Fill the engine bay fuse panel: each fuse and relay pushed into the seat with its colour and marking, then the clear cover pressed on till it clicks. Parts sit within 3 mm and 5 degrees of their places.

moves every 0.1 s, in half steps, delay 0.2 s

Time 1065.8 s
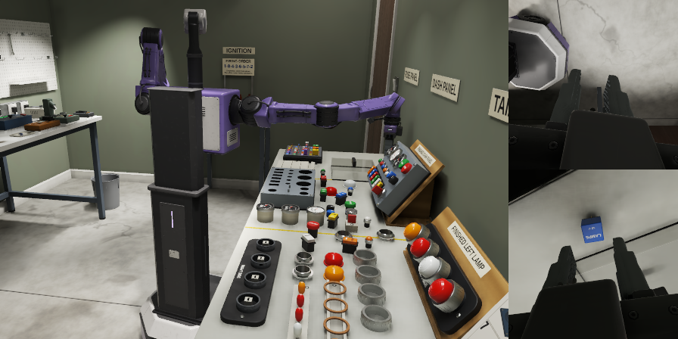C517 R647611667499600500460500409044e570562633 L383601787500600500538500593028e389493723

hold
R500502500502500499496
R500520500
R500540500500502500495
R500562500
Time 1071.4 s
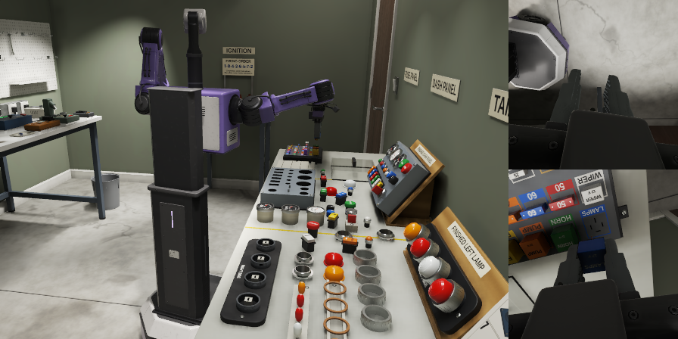C517 R583611747500600499522501598027e571545665 L383601787500600500538500593028e389493723

hold
hold
hold
hold
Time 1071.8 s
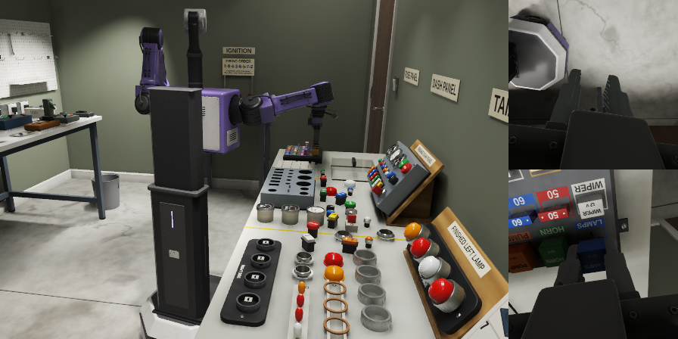C517 R583616747500600500519500598027e571546666 L383601787500600500538500593028e389493723

R499504498
R499508498
R499512498
R500514500e502510499
R500516500e502510499
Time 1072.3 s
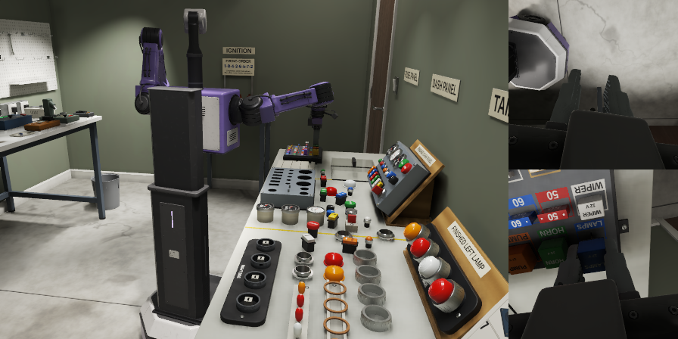C517 R583617747500600500519500598027e571546666 L383601787500600500538500593028e389493723

R502518499e503512501
R502518499
R502522499
R502526499
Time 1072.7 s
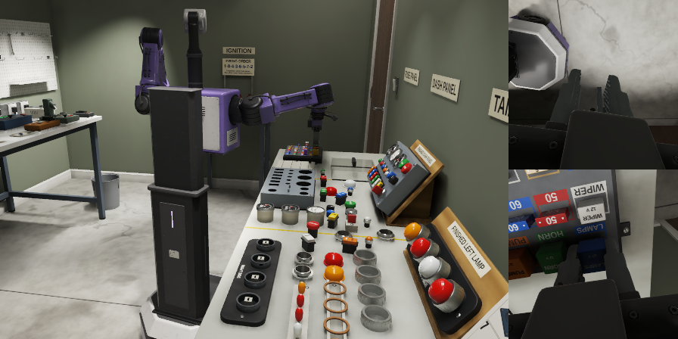C517 R583619747500600500519500598027e571548666 L383601787500600500538500593028e389493723

R502530499
R502536499
R502540499
hold
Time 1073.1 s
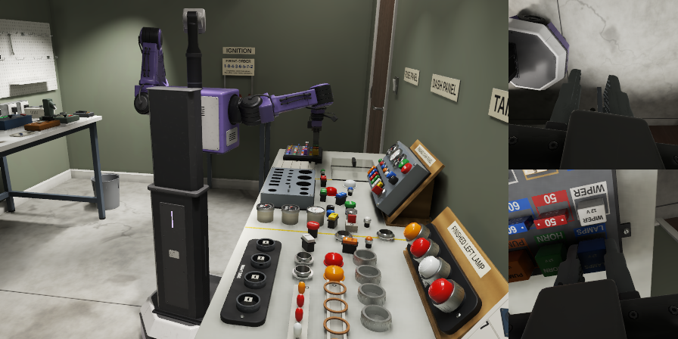C517 R583620747501600501519499598027e571548666 L382601787500600500538500593028e389493723

R502532499
R502512499
R502496499
R502494499
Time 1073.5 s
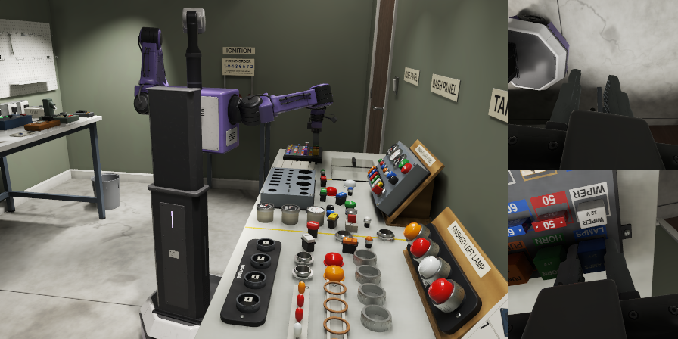C517 R583621747501600501519499598027e571548666 L382601787500600500538500593028e389493723

R502492499
hold
hold
hold
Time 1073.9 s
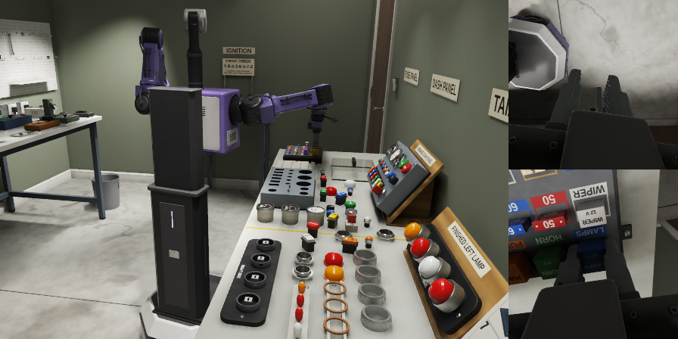C517 R583621747500600500519500598027e571548666 L383601787500600500538500593028e389493723

R500496500502500499510
R500498500502500499508
hold
R500498500
R500478500
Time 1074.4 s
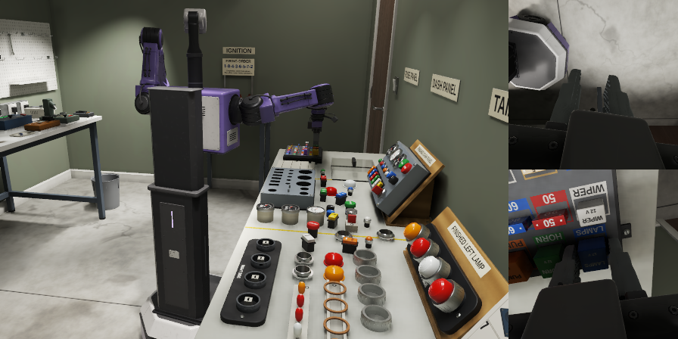C517 R583620747500600500519500598035e571548666 L383601787500600500538500593028e389493723

R502450499
R501418493500504500500
R505398479500510500500
R516408449498528501500e502488449
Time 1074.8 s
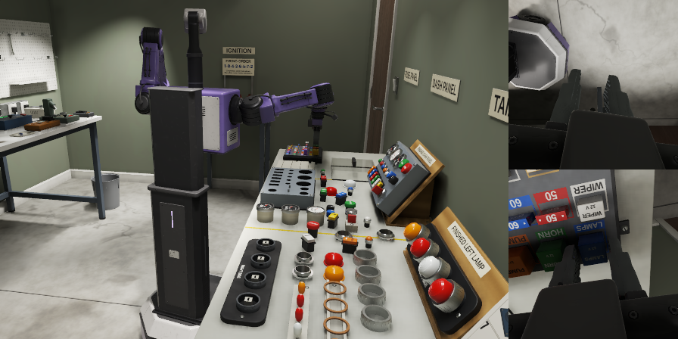C517 R583614747500600501519499598035e571546664 L383601787500600500538500593028e389493723

R528430413498546501503
R539460382498562501500
R543480364500572500500
R544494357500576500500
